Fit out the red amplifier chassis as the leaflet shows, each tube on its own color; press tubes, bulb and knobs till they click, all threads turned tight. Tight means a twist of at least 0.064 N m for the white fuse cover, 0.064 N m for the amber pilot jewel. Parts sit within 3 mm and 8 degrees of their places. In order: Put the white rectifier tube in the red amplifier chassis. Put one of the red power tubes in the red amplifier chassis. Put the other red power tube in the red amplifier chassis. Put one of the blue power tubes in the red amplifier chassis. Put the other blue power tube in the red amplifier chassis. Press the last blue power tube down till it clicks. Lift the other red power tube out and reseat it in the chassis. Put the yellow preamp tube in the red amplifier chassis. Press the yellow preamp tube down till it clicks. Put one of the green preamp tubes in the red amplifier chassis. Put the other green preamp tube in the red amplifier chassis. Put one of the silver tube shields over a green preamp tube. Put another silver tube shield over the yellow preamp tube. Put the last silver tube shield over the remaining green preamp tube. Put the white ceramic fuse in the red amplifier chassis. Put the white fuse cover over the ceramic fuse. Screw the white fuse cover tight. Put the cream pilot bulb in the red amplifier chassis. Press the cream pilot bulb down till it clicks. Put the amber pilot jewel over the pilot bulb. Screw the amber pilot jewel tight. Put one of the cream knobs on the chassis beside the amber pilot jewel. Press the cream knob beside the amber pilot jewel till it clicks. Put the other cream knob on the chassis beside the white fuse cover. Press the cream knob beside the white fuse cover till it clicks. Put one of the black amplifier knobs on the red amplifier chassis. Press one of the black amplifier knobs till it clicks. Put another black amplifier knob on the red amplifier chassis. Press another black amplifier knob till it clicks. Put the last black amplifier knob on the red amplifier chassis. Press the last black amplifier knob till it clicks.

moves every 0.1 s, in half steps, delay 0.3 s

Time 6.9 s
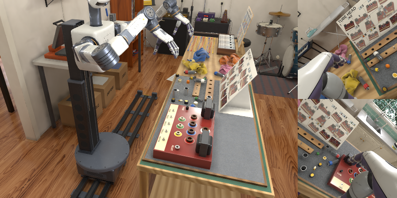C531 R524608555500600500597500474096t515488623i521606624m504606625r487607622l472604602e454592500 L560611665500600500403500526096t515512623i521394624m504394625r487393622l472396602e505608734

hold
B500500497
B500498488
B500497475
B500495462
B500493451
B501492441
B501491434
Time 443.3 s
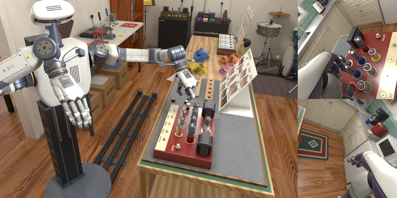C531 R444608411500600500570500429096t515488623i521606624m504606625r487607622l472604602e355592399 L547644503501600500441501581025t517481607i516425608m506456574r490459566l479461560e510625597

L514492579501462498500
L516490580500462500500
L516492580502460501500
L516494580502460501500
L516496580500460500500
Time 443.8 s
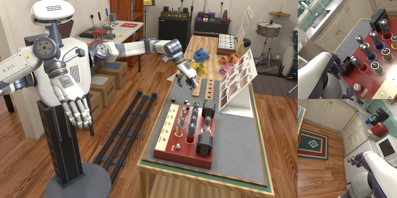C531 R444608411500600500570500429096t515488623i521606624m504606625r487607622l472604602e355592399 L551642523500600500418500557025t517481607i516425608m506456574r490459566l479461560e501615613

L516494580500462500500e460460535
L516496580500460500500
L516494580500460500500
L514498579502460501500
L514496579502462501500
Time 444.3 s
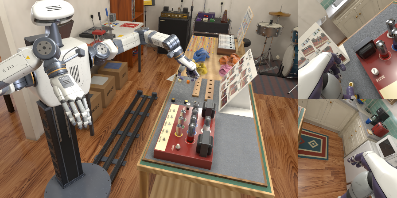C531 R443608411500600500570500429096t515488623i521606624m504606625r487607622l472604602e355592399 L555640543500600500403500525025t517481607i516425608m506456574r490459566l479461560e491602623

L516498580502462501500
L517496578500462500500
L515498577500460500500
L515498577500460500500
L515500577502460501500
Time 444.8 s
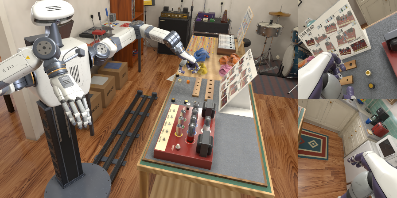C531 R443608411500600500570500429096t515488623i521606624m504606625r487607622l472604602e355592399 L559639564500600500400500491025t517481607i516425608m506456574r490459566l479461560e483595628

L515500577502460501500
L516500576500460500500
L516500576501462498500
L514500573500462500500
L514500573502460501500
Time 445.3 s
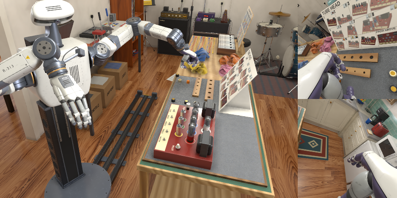C531 R443608411500600500570500429096t515488623i521606624m504606625r487607622l472604602e355592399 L563639585500600500411499454025t517481607i516425608m506456574r490459566l479461560e478590630

L515502571502460501500
L515502571502460501500
L514502569500462500500
L513504566500462500500
L511506563502462501500
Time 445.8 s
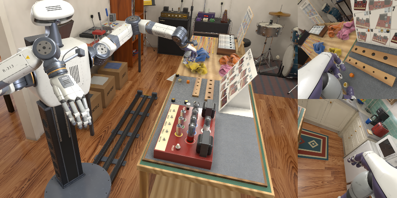C531 R443608411500600500570500429096t515488623i521606624m504606625r487607622l472604602e355592399 L566639602500600500429500429025t517481607i516425608m506456574r490459566l479461560e478589630

L512504562503460499500
L513504558501460498500
L511506553500460500500
L509508546502464501500
L507508539502466501500
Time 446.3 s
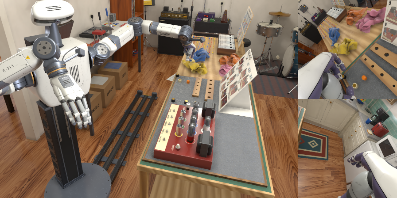C531 R443608411500600500570500429096t515488623i521606624m504606625r487607622l472604602e355592399 L570640619500600500457500410025t517481607i516425608m506456574r490459566l479461560e481591628

L505508527502472501500
L503506516500480500500
L501504504500490500500
L499500502
hold
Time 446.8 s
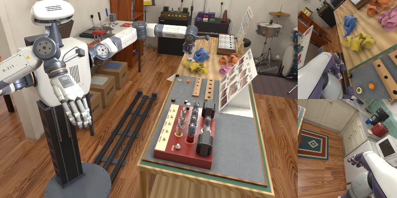C531 R444608411500600500570500429096t515488623i521606624m504606625r487607622l472604602e355592399 L572641630500600500487500401025t517481607i516425608m506456574r490459566l479461560e487596625

hold
Lt500500501i500499502
Lt501504508i499493510
Lt502514515i498481516
Lt499525515i499476513
Lt499525507i501483505
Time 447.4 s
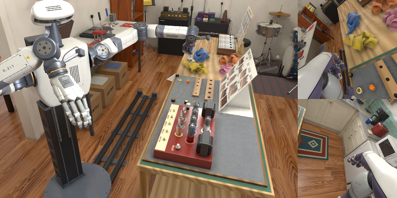C531 R444608411500600500570500429096t515488623i521606624m504606625r487607622l472604602e355592399 L572642630499600500491500400028t517482610i516423612m506456574r490459566l479461560e488597624

Lt498516500i501490499
Lt498507499
hold
hold
hold
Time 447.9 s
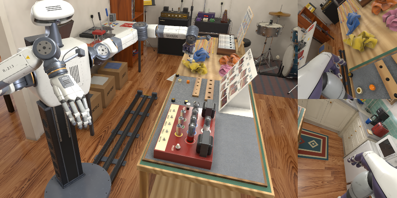C531 R443608411500600500570500429096t515488623i521606624m504606625r487607622l472604602e355592399 L572642630500600500491500400070t516511623i515396624m506456574r490459566l479461560e488597624

L500516500t500486502i500511502
L502534501
L503562499t500487501i500514501
L503584499i500511500
L503600499i500510500
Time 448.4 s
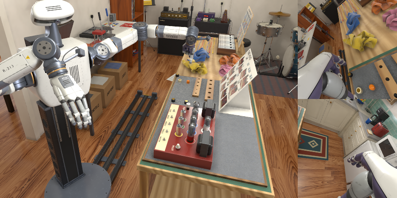C531 R443608411500600500570500429096t515488623i521606624m504606625r487607622l472604602e355592399 L572644630500600500491500400062t515506624i515402625m506456574r490459566l479461560e488597624

L502600501t500498498i500510499
L502592501t500492499i500511499
L500580500t500490500i500511500
L500562500t500489500i500505500
L500542500t500490500i500504500
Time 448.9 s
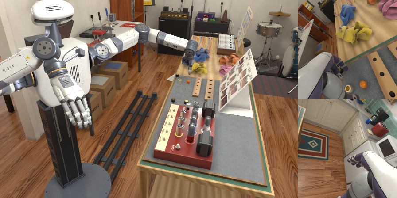C531 R444608411500600500570500429096t515488623i521606624m504606625r487607622l472604602e355592399 L573666630499600500491500400041t515494624i515420625m506456574r490459566l479461560e490600623

L501522498t500501500i500501500
L500508500t501498499i501508499m500500499r500500499l500500499
Lt500496500i499501500m499500500l500499500
Lt500495500i499500500m500500501l500500501
Lt500496501m500500501l500500501
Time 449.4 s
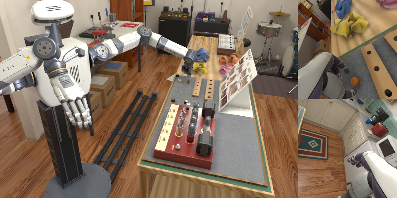C531 R444608411500600500570500429096t515488623i521606624m504606625r487607622l472604602e355592399 L573678630500600500491500400025t515483624i516430625m506456574r490459566l479461559e493604622

L500508500t501494499i501507499m500500499l500500499
L500522500503498499500t500496499i500504499m500500499l500500499
L502534501t500501500i500498501
L502534501m500500501r500500501l500500501
L500526500
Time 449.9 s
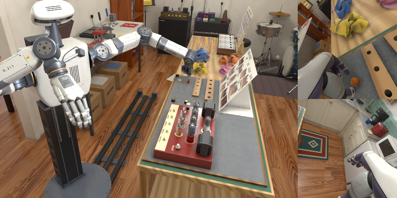C531 R443608411500600500570500429096t515488623i521606624m504606625r487607622l472604602e355592399 L573679630500600500491500400015t516475624i516433625m506457574r490460566l479461559e493604622

Li500499500
hold
hold
hold
Lt500495500i500506500
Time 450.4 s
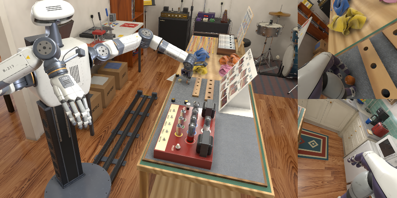C531 R444608411500600500570500429096t515488623i521606624m504606625r487607622l472604602e355592399 L573685630500600501492501400019t515477624i515430626m506457574r490460566l478461560e494607621

hold
Lt500495500i500506500
Lt500496500i500506500
Lt499496500i500506500
Lt500496500i501507500
Lt500497499i500505498r500500499l501500499
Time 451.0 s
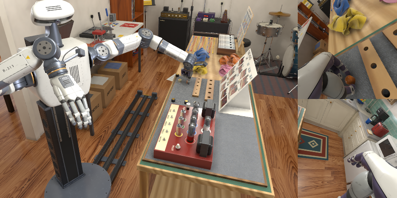C531 R443608411500600500570500429096t515488623i521606624m504606625r487607622l472604602e355592399 L573685630500600501492501400011t515472624i516436626m506457574r490460566l478461560e494607621

Lt501492498i501508497m500500498r500500498l501500498
Lt502488496i502511495m500500497r500500497l501500497
Lm500500497r500500497
L500496500t502487497i502511497m500500497r500500497l500500497
L501474498500502500500t501487497m500500497r500500497
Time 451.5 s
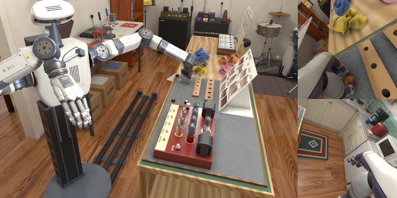C531 R443608411500600500570500429096t515488623i521606624m504606625r487607622l472604602e355592399 L573685630500600501492501400008t515471625i516440625m506456573r490460565l479461559e494606621

L498448493500504500500t501488497m500500497r500500497l500500498
L495424477500512500500i501512496m500500497r500500497l500499498
L490412456500518500500
L487412436500522500500m500500497r500499497l500499498
L483422422500524500500
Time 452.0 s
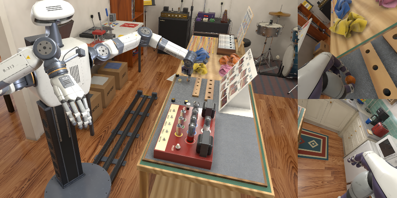C531 R444608411500600500570500429096t515488623i521606624m504606625r487607622l472604602e355592399 L573678629500600501490501401007t515470624i516439626m506456569r490460560l479460555e493604621

L483434409498526499500m500500497l500499498
L482442402497526501500m500500497r499499499
L481450400499524502500
L478456395499524502500
L479462393500526500500t502489497m500499499r500498499
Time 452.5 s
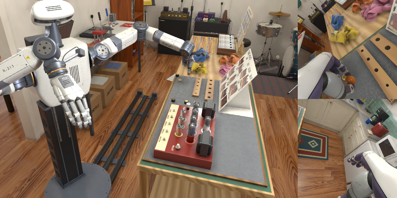C531 R443608411500600500570500429096t515488623i521606624m504606625r487607622l472604602e355592399 L568657608501600501468501405007t515470624i515440626m507456564r490459557l478459551e488596625

L479468391500526500500
L478472390499524502500
L478476395499522502500
L484484420500518500500
L492490450500512500500
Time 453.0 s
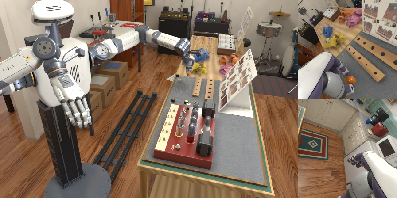C531 R443608411500600500570500429096t515488623i521606624m504606625r487607622l472604602e355592399 L563648584501600501450501414008t515470624i515440626m507455562r490457556l478458551e491601623

L494494468499506502500
L493496472497506501500
L494498470498506499500e513512488
Re497498501 L494496468500506500500e511502487
L494494468500506500500e514498486
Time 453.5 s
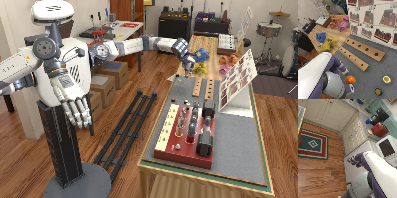C531 R443608411500600500570500429096t515488623i521606624m504606625r487607622l472604602e355592399 L560644567500600500439500421008t515470624i515440626m507455562r490457556l478458551e499613615

Re497498501 L493492466500508500500e512490485
Re497498501 L491494459500510500500e515486482
L492494457500510500500e516488480
Re503508499 L491494454500510500500e516488478
L491494454500510500500e515490476
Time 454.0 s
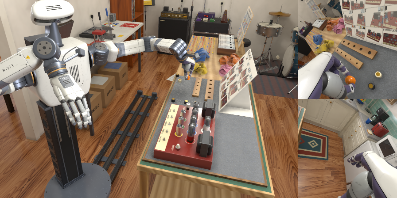C531 R443608411500600500570500429096t515488623i521606624m504606625r487607622l472604602e355591399 L558643560500600500435501424008t515470624i515440626m507455562r490457556l478458551e502613612

L488492438500514500500e521486465
L483490411499518502500e530482447
L477492392500522500500e536482434
L477492386500524500500e536488430
L477494386500524500500e532490427
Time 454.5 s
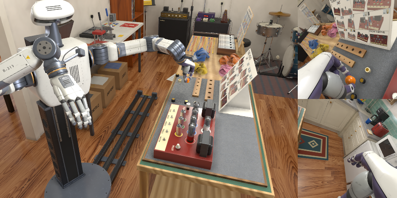C531 R444608411500600500570500429096t515488623i521606624m504606625r487607622l472604602e355592399 L556641547501600500428501431008t515470624i515440626m507455562r490457556l478458551e506610606

L476496388499524502500e529490423
L477498386498524499500e526486416
L477498386498526499500e519470416
L477502386500526500500e514462420
L476502388500524500500e509464414
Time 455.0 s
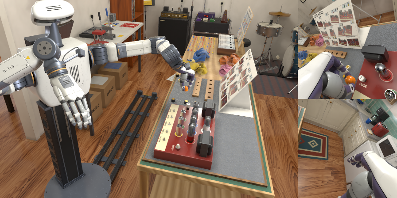C531 R444608411500600500570500429096t515488623i521606624m504606625r487607622l472604602e355592399 L550640518500600500415500447008t515470624i515440626m507455562r490457556l478458551e514606588

L476506388500524500500
L477508386498526499500
L476512388498526499500
L476514388498526499500
L476518388500528500500e491500412
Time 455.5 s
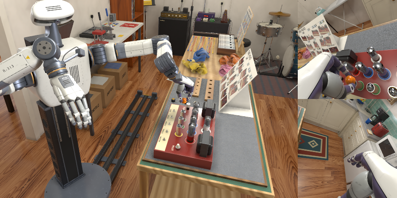C531 R443608411500600500570500429096t515488623i521606624m504606625r487607622l472604602e355592399 L544640489501600501406501467008t515470624i515440626m507455562r490457556l478458551e518599566

L476524388500530500500e487500417
L479532393498530499500
L480542395498532499500
L484558420498526499500
L490572452498520499500
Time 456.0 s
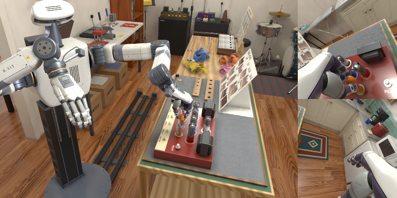C531 R443608411500600500570500429096t515488623i521606624m504606625r487607622l472604602e355592399 L538645461500600501400501491008t515470624i515440626m507455562r490457556l478458551e517599544

L497572480498512499500
L499560496
L500538500
hold
L500504500
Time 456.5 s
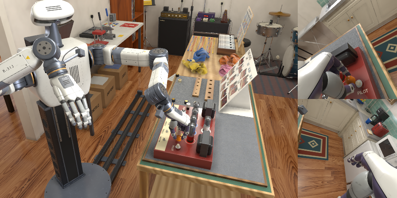C531 R444608411500600500570500429096t515488623i521606624m504606625r487607622l472604602e355592399 L535660446501600500400501509008t515470624i515440626m507455562r490457556l478458551e514607532

hold
hold
hold
L501502503497500501500
L501506503495500502500
L501510503495500502500
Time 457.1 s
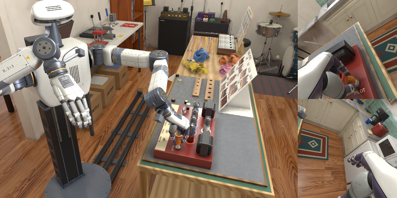C531 R443608411500600500570500429096t515488623i521606624m504606625r487607622l472604602e355592399 L535664446501600500400501509008t515470624i515440626m507455562r490457556l478458551e514609532

L501510503
L502510501
L500510500
L500512500
L500512500
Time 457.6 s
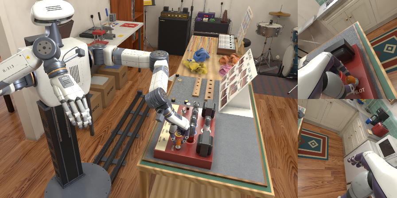C531 R444608411500600500570500429096t515488623i521606624m504606625r487607622l472604602e355592399 L535665447500600497400500509008t515470624i515440626m507455562r490457556l478458551e515611534

L500512500
L500510500
L500510500
L500510500
L500500500
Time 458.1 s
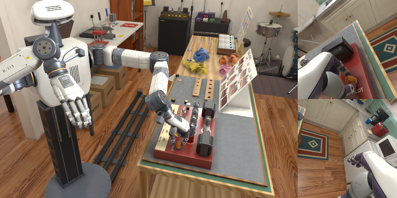C531 R443608411500600500570500429096t515488623i521606624m504606625r487607622l472604602e355592399 L535668447499600497400500509008t515470624i515440626m507455562r490457556l478458551e515612534

hold
hold
hold
hold
Lt501487497
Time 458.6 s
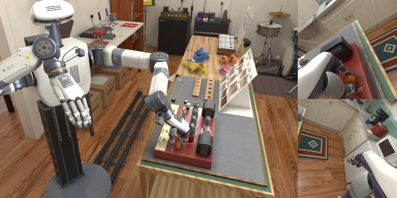C531 R443608411500600500570500429096t515488623i521606624m504606625r487607622l472604602e355592399 L535669446500600497400500509008t516470624i516440625m507455562r490457556l478458551e515612534

L500500500500508500500t501485496i502513496m500500501
L500500500501544498500t502481494i503517494
L503502499499586497500i503518494
Re500500500 L502502501499610497500t502481493i503519493e519500585
L502502501499612497500t502481494
L501502498499600497500e508492554
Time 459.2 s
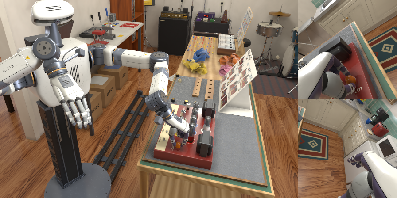C531 R443608411500600500570500429096t515488623i521606624m504606625r487607622l472604602e355592399 L535669446500600497402500520007t515470624i515440626m507455563r490457556l478458551e516612536

L501500498497588497500
L500500500499582497500
L500502500498580499500
L500502500498578499500
L500500500498580499500
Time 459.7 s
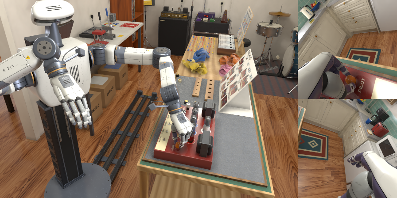C531 R443608411500600500570500429096t515488623i521606624m504606625r487607622l472604602e355592399 L535669446500600498453502588007t516469624i515440626m507455563r490457556l478458551e519612551

L500500500499588497500e490556452
L500502500499596497500e483558424
L500502500501598498500
L500502500501596498500
L499502502501584498500
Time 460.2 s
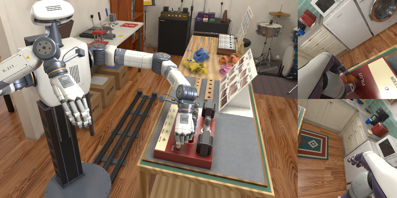C531 R443608411500600500570500429096t515488623i521606624m504606625r487607622l472604602e355592399 L535669446500600497522503598007t517469624i515440626m507455563r490457556l478458551e518620548

L499502502501554498500
L499500502t499482494
hold
hold
Lt500483494
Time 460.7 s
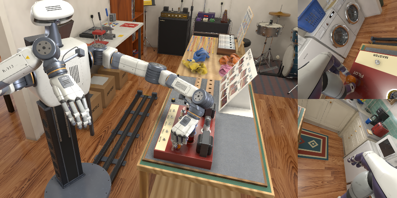C531 R443608411500600500570500429096t515488623i521606624m504606625r487607622l472604602e355592399 L535669446500600496581503559007t517469624i515439626m507455563r490457556l478458551e510622525

Lt501492498i502509497
Lt501500500i500499500
Lt501502500i500498500
Lt500504500i499496500
Lt500508500i499492499m500501503r500502502l500501501
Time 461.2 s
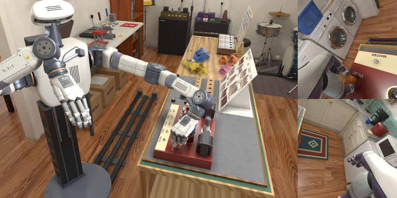C531 R443608411500600500570500429096t515488623i521606624m504606625r487607622l472604602e355592399 L534669446500600497582502557007t515469624i515439626m507455563r490457556l478458551e510622524

Lt500505500i500492499r500501504l501503503
Lt500502500i500496500m500501507r500502507l501502505
Lm500501507l500501503
Li500501500m500500506r500500503l500500502
Lm500500502r500500502l500500502
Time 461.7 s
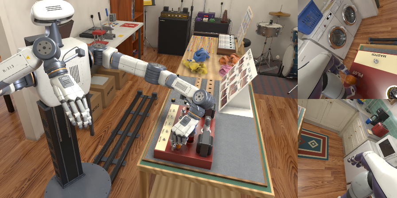C531 R443608411500600500570500429096t515488623i521606624m504606625r487607622l472604602e355592399 L535669446500600497582502557019t515476624i515429625m507456566r490458559l479461553e510622524

L500500500499478502500i500501500m500500502r500500502
L500502500501444503500l501500502
L501502503501420503500r500500502e534518608
L501498503499410504500r500501501l500500502
L499498502497404503500r500501501
